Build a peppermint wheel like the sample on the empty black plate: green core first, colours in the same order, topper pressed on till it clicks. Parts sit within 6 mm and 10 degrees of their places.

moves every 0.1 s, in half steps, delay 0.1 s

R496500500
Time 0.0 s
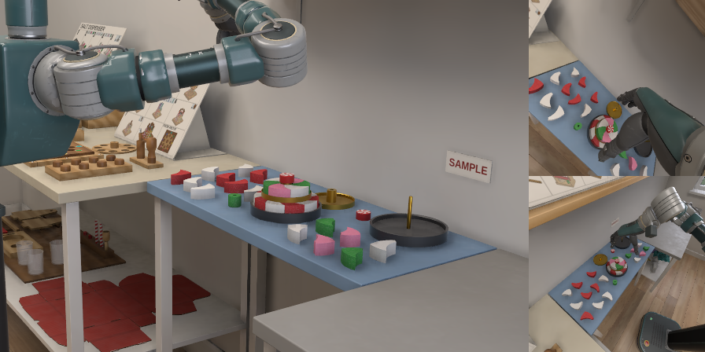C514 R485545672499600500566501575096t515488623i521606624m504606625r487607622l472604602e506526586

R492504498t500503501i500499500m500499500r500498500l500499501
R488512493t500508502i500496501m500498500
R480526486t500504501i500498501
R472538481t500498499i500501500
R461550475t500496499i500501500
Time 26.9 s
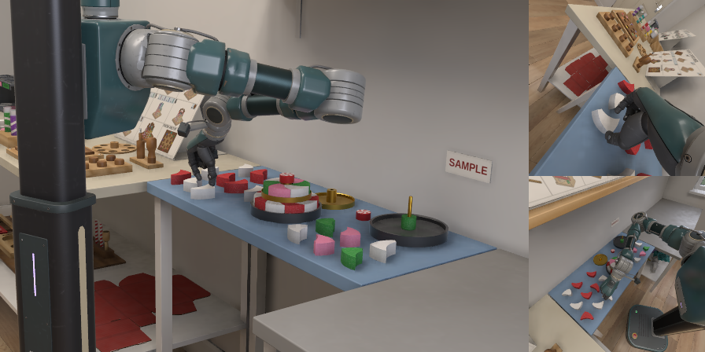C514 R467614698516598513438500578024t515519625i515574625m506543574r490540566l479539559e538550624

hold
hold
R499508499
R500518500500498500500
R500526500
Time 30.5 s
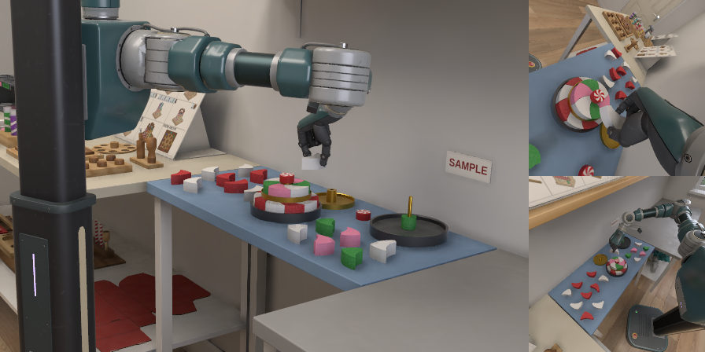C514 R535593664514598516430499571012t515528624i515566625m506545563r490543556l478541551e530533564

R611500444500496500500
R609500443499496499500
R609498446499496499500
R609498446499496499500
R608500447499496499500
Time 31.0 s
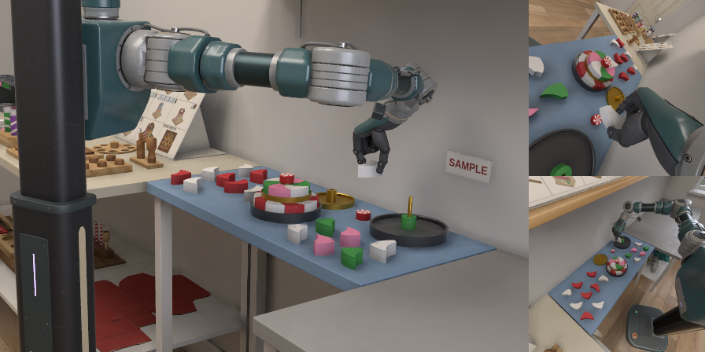C514 R565593649513598516427499569012t515528624i515566625m506545563r490543556l478541551e530533564

R605516447499496499500
R596532452
R566552466499498499500
R536560481e518508549
R512552492e513502533
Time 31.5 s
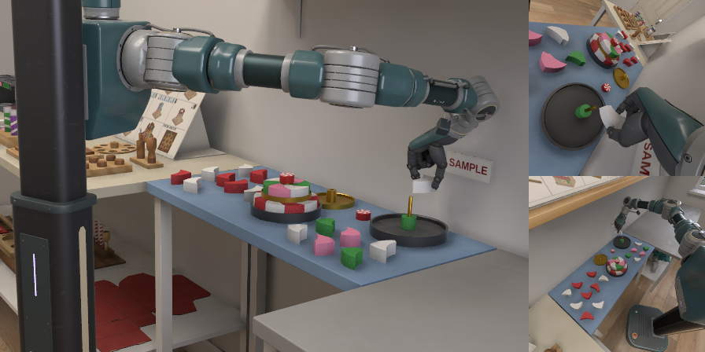C514 R590599637512598517425498567012t515528624i515566625m506545563r490543556l478541551e536536576

R503532497500500497500e507504522
R496516499
R496508499
hold
hold
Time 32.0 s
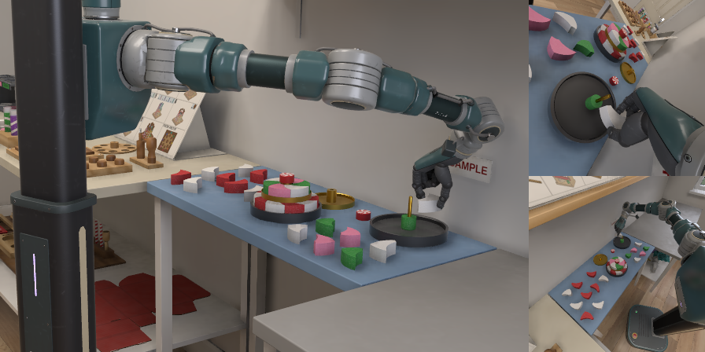C514 R592608636513598516425499566012t515528624i515566625m506545563r490543556l478541551e537537581

hold
hold
hold
R496496499
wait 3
R496504499500496500500
R496512499503492500500
R496524499
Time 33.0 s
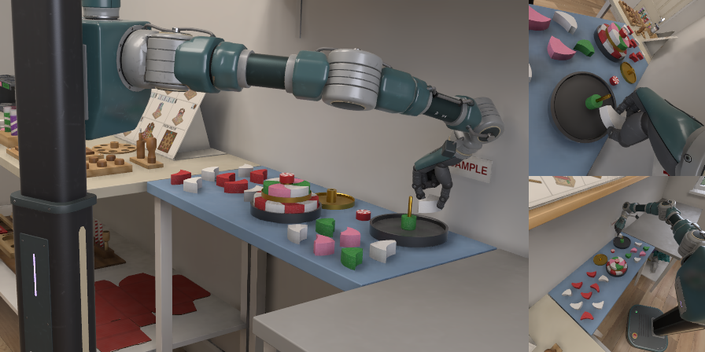C514 R592608635513598516425499566012t515528624i515566625m506545563r490543556l478541551e538537581

R496532499
R496530499
R496524499t501516495i503484495
R494514500t500505499i501495499
R496506499t500499500i500501500
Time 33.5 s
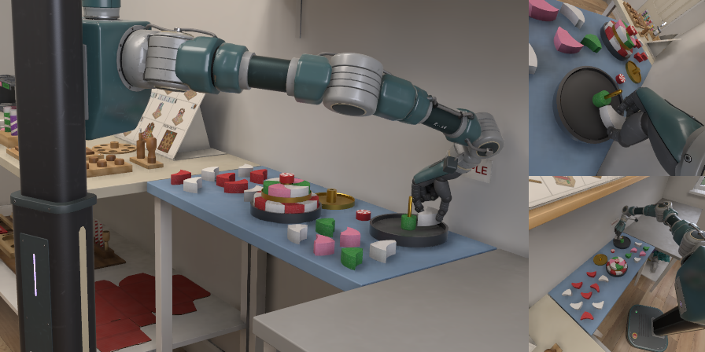C514 R592615636512598518423498564013t515528624i515566625m506545563r490543556l478541551e538539584

Rt500499500
Rt500498500i500501500
Rt500498500i500502500
Rt500497500i500503500
Rt500497500m500500501
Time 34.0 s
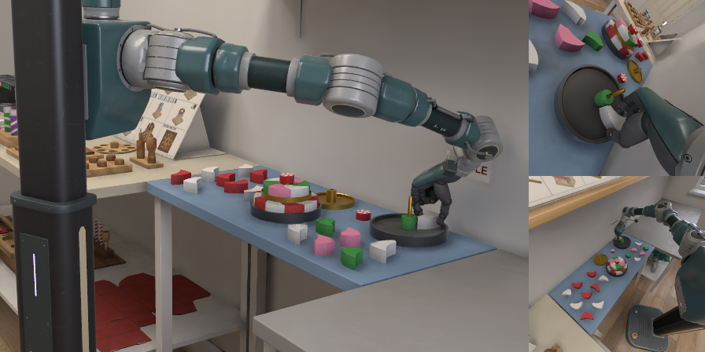C514 R592616635512598518423498564017t515525624i515569625m506545563r490543556l478541551e538540585

Rm500499505r500499502l500499504
Rm500500506r500498506l500499503
Rm500500506r500499504l501498506
R496496499m500500506r500498506l501499504
R496480499m500500502r500499505l500500503
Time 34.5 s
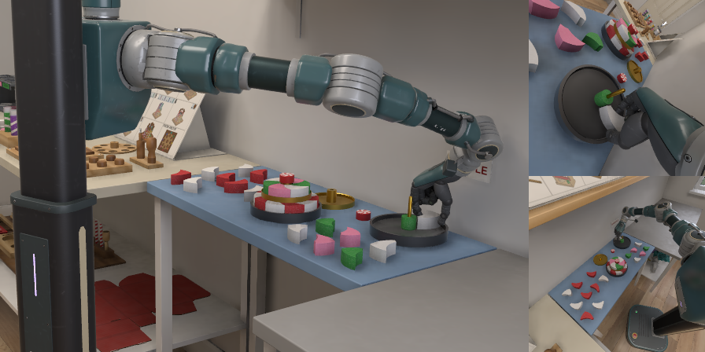C514 R592616635512598518423498564021t515522624i515571625m506544569r490542560l478540555e538540585

R497458500m500500502r500498503l500500502
R497438500m500500502r500500502
R496430499
R496440499m500500502l501500501
R496460499
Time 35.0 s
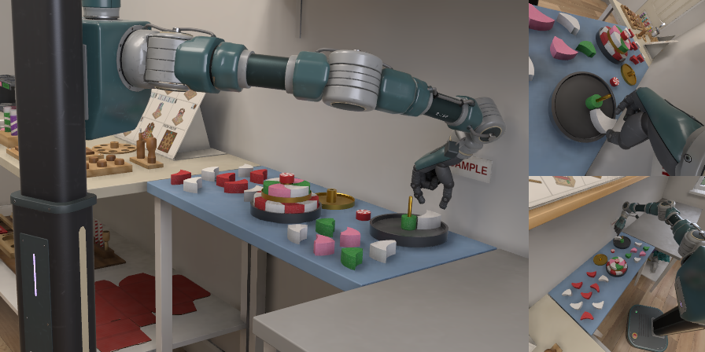C514 R592605635513598518423498564020t515522624i515572625m507544573r490540565l478539559e537537580

R496480499
hold
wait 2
Rt500499500i500502500
Rt500492502i500510502
Rt500480501i500520501
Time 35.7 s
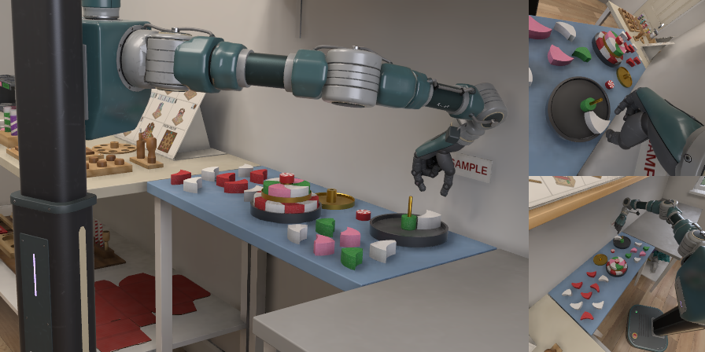C514 R592600635512598518423498564021t515522624i515572625m507544574r490540566l479539560e537536579

Rt500473499i500528498
Rt500474497i500523496
hold
hold
hold
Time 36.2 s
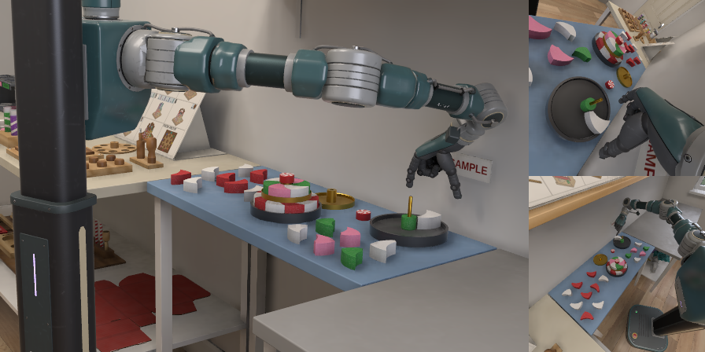C514 R592600635512598518423498564070t515489623i515604624m507544574r490540566l479539560e537536579

hold
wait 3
R486498512t500501501i500496502
R474500525500498500500t500507501i500486502
R458502543499496499500t500512501i500482497
R445504561497496500500t500514502
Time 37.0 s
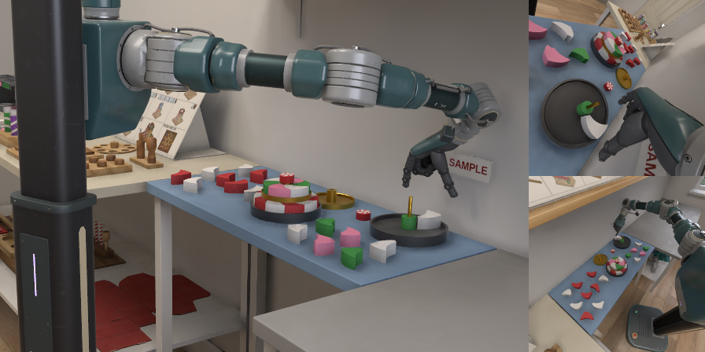C514 R589601639512598518422498563064t515491623i515595626m507544574r490540566l479539560e537536579

R428504578499494501500t500510501i500491488
R419506589499492501500i501490486
R416508594500492500500t500501497i501489488e510498525
R415508596500492500500t501505493i501497494e511498535
R416508594499490501500t501510486i501498499e513498545
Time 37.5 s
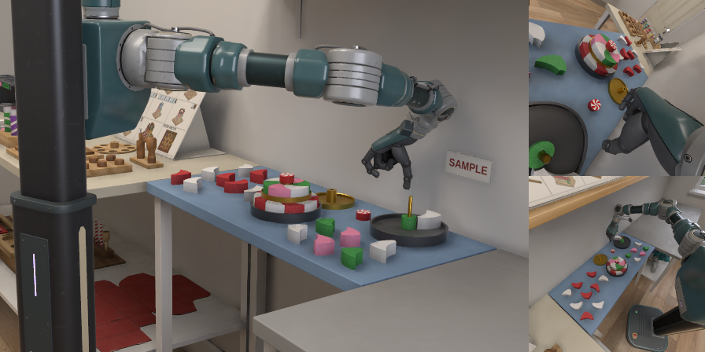C514 R571603661511598517419499558041t515504624i516576608m507544574r490540566l479539560e538536581

R415508593499490501500t501511484i500499500
R415508593499490501500t500510488
R415510593499490501500t499500502i500496499
R416510594499488501500t499497501i500499500
R416508594499488499500t500502498e507500585
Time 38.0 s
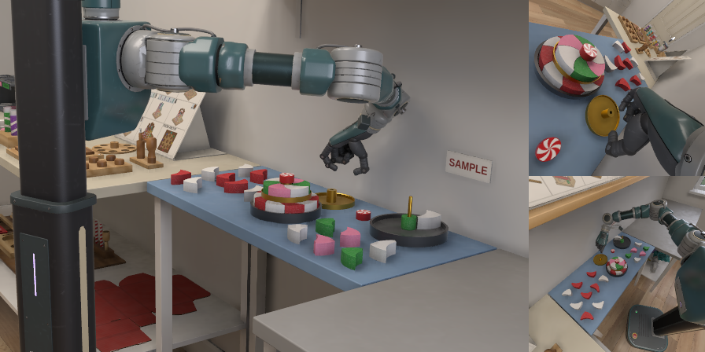C514 R549606686508598515414499551027t516516611i517573607m507544574r490540566l479539560e541536595

R415510593499490499500t500504497i500497499m500500499r500500499l500500499
R415510593500490500500t501500498i500501500m499500500r500500501l500499500
R415512593499490501500t501501498
R416512594499490501500m500500501r500500501l500500501e483508604
R416512594500490500500t500502499e476504606
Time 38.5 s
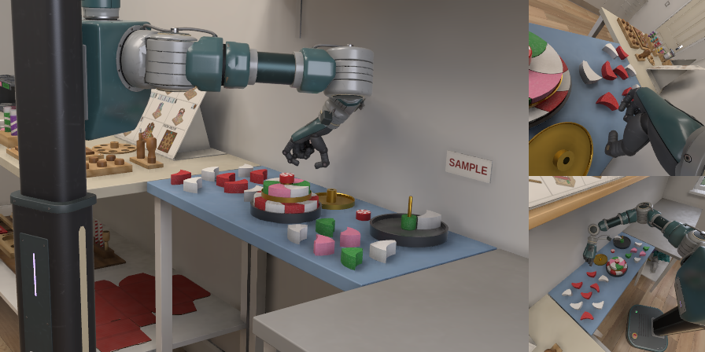C514 R528609712506599514409500542026t516518607i517574607m506544574r490540566l479539560e541538618

R416512594499490499500
R415516593499492499500
R418518590500494500500
R430518577500494500500e453520587
R446518559e458514570
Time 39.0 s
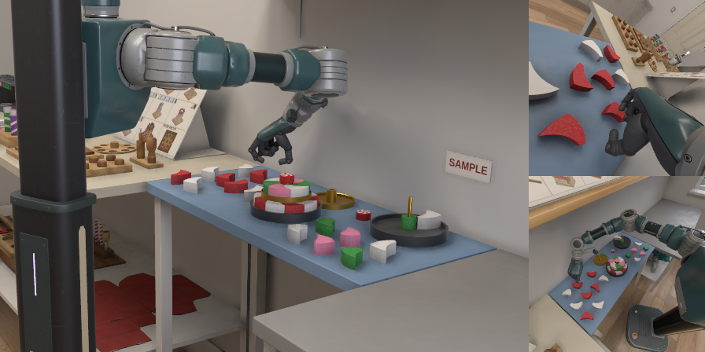C514 R507614736505599513406500535025t516520606i517574607m506544575r490540567l479539560e531541645

R464514540
R477512522
R489508509
R494504503500498500500
hold
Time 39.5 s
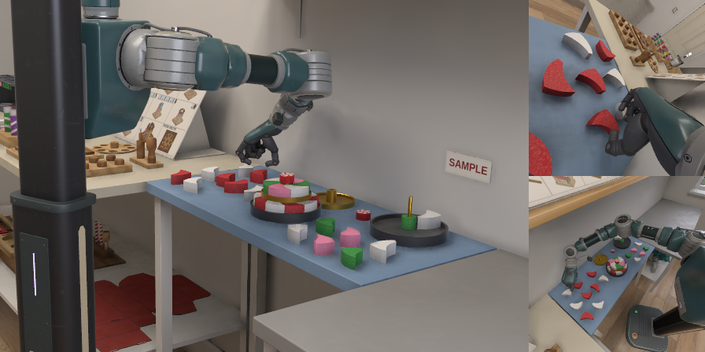C514 R500617744505599513406500533025t516520606i517574607m506544575r490540567l479539560e524544656

R496500499
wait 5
R499498499
hold
hold
R499500499
hold
hold
R497510497500504500500
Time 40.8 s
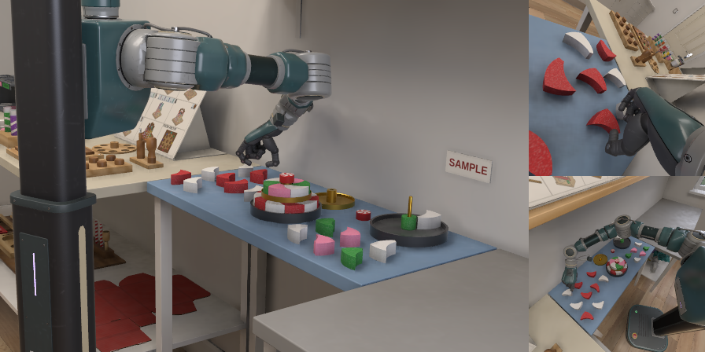C514 R500618744505599513405500533025t516520606i517574607m506544575r490540567l479539560e524544657

R497522494501506501500
R497526494
R499520499501502499500t500502500i500498500
R497514500t501504500i501495500
R496510499
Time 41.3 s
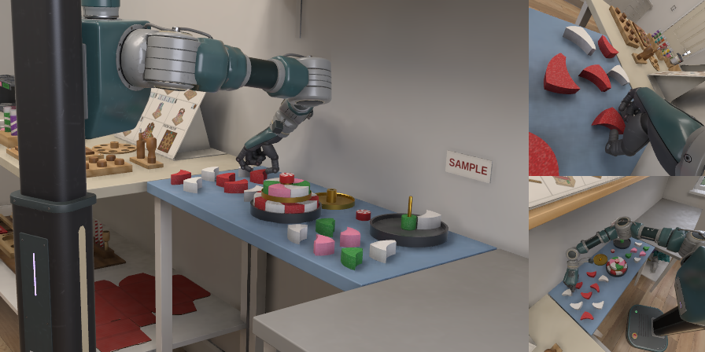C514 R500623744505599513406500535024t516520606i517574607m506544575r490540567l479539560e524547656

Ri501495500
Rt500503500i500496500
Ri500496500
Rt500503500i500496500
Rt500501500i500500501
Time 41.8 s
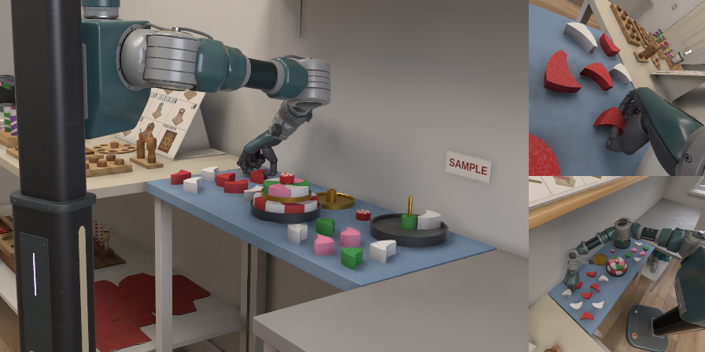C514 R500624744505599513407500535015t517525606i517566608m506544575r490540567l479539560e524548656

Rt500501499i500498499m500500499r500500499l500500499
R499500499t500504498i501496497m500500497r500500497l500500497
Rt500505498i501494497l501500497
R499496499i501494498m500500497r500500497
R497482497500502500500t501506498i501492498m500500497r500500497l501501497
R501466496500506500500m500500497r500500497
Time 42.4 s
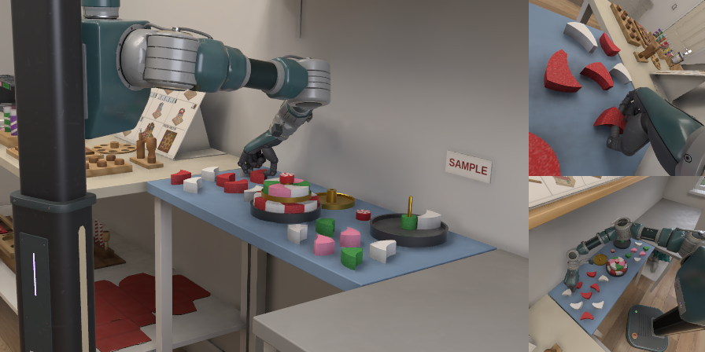C514 R500624744505599513407500535013t517527606i518565607m506544571r490540563l479539557e524548656

R512448484500518500500t501507498m500500497r500500497l500500498e526458472
R527440465500530500500i501491496m500500497r500500497l500500498
R547446440500544500500t500507497m500500497l500500498
R564462421500556500500m500500497r500501497l500501498
R573476415500564500500
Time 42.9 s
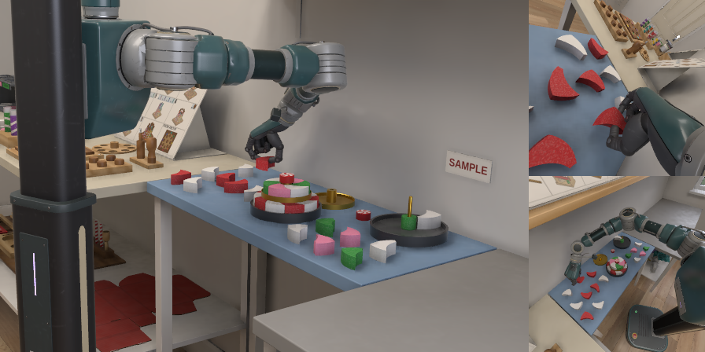C514 R506612737508599512416500554013t518527607i517565608m506544566r490540559l479540553e532537644

R570488415500564500500m500501498l500501499e528442407
R564496421499564501500m500501498r499501499l500501499e518448419
R560498425499564501500e515480416
R558498428499566501500e513512412
R558498428500566500500r500502499e509526413
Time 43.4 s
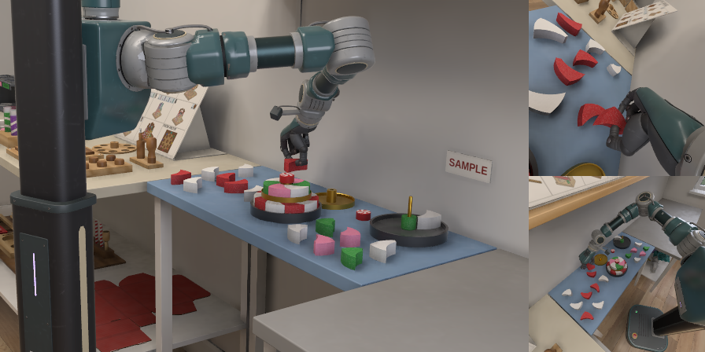C514 R524609715512599506459500591013t517527607i517565608m506545563r490542557l478541551e540525618

R559498429500566500500
R559498432499566499500
R558498434499566499500
R558498434499566499500
R559498432500566500500
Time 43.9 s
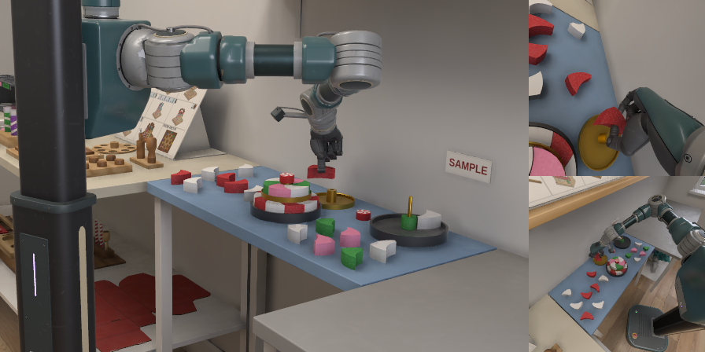C514 R540609696513599497517500598013t517527607i517565608m506545563r490543556l478542551e541530598

R559498432500566500500
R558498431499566499500
R561498431499566499500
R562498429497566500500
R566498425499564501500
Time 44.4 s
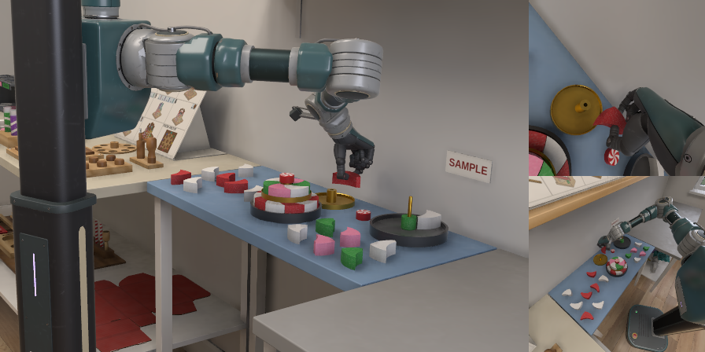C514 R556609678510599490570500571013t518527607i517565608m506545563r490543556l478542551e539533586

R567498421500564500500
R570500418499564499500
R574498413499564499500
R575500412499560501500
R566500422499548501500
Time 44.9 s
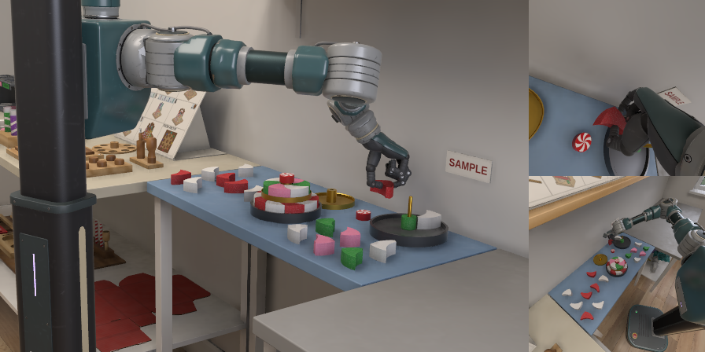C514 R575609657502599486598500521013t517527607i517565608m506545563r490543556l478542551e537534580

R551502438499534499500
R532504459499520499500
R519506477499510499500
R507504493
R500502497
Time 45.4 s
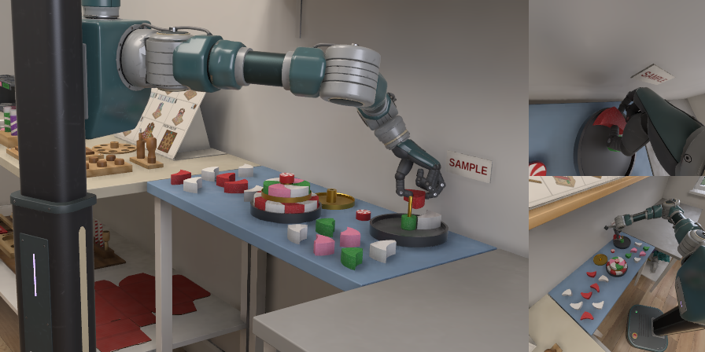C514 R587610642498599486600501492013t517527607i517565608m506545563r490543556l478542551e536534576

hold
hold
hold
R497500497
R497502494500498503500
R495508493
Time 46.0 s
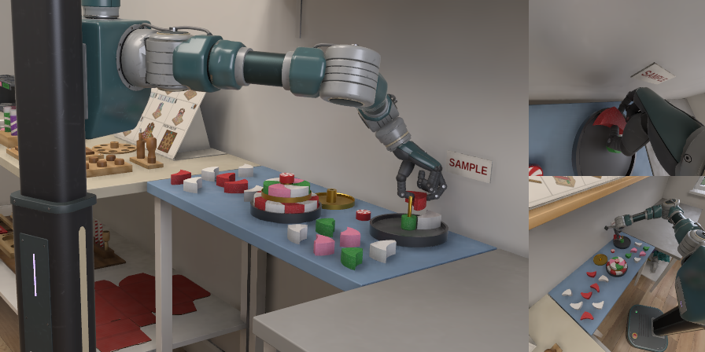C514 R588610642498599485600501492013t517527607i517565608m506545563r490543556l478542551e536534576

R496514496
R496516499
R497516500
R499516499500504500500
R500518497500508500500
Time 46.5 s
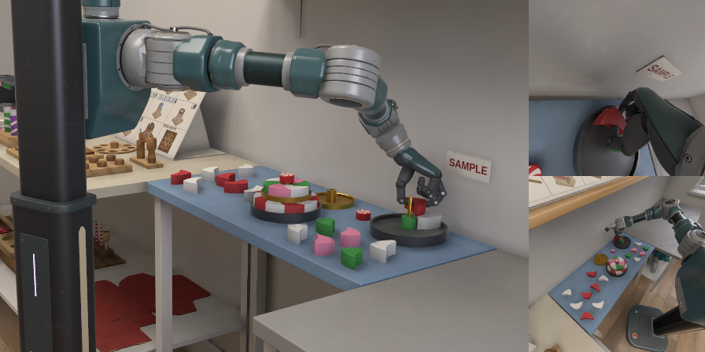C514 R587614641497599485600502493013t517527607i517565608m506545563r490543556l478542551e536535577

R500514497500508500500
R500506497t499505498i501493497
R499506499500502500500t500502499i501498500
Rt500499500i500501501
Rt500499500
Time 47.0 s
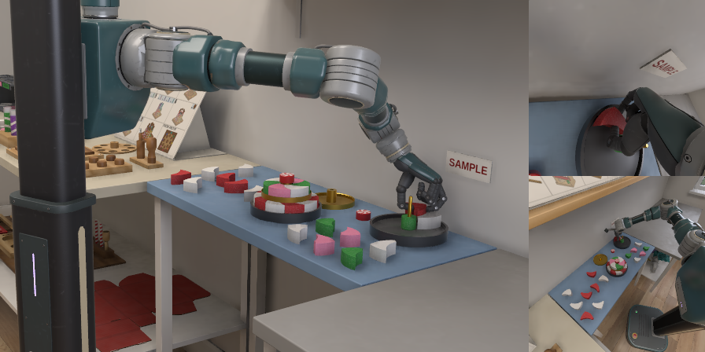C514 R588617641497599486599502488013t517527607i518565607m506545563r490543556l478542551e537535579

Rt500498500i499503501
Rt500498500i499504501
Rt500495500i499508502m500500502r500499501l500499501
Rt499496499i498509502m500499506r500500503l500499504
Rt499499499i498509502r500498506l500499503
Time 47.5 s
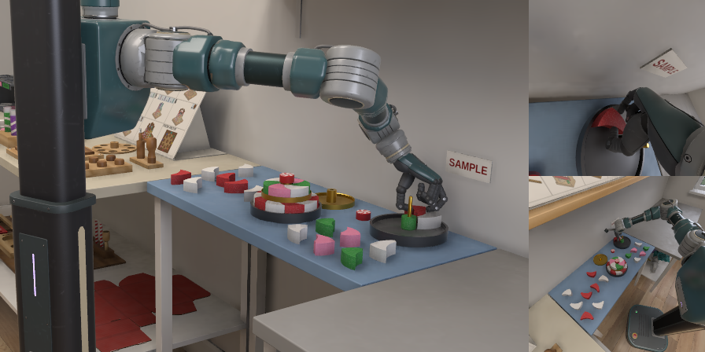C514 R588617641497599486599501488018t517523607i518566606m506545563r490543556l478541551e537535579

Ri499508502m500500506r500499503l501499505
Ri499507503m500500506r500498504l501499504
Rr500498504l501499504
Ri499506504l500500502
Rr500500502l500500502
